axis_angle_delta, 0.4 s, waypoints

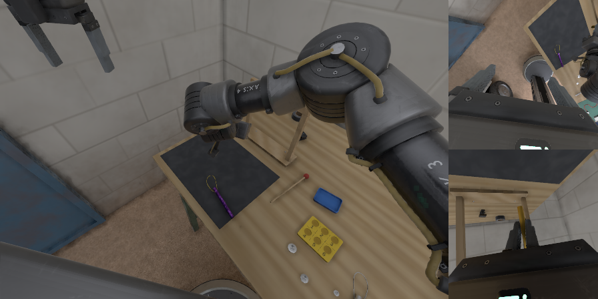R 613 69 161, 76 -15 -64, 20 98 1, 11. L 442 374 426, 0 0 -100, 0 -100 0, 110. Camera 127 17 598, 64 13 -75, 20 -98 0

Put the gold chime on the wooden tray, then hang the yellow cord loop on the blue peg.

right position: -3.0 -7.5 -0.2; rotation: 0.18 0.54 -0.83 18.1; gripper: 0.0
left position: 0.0 0.0 0.0
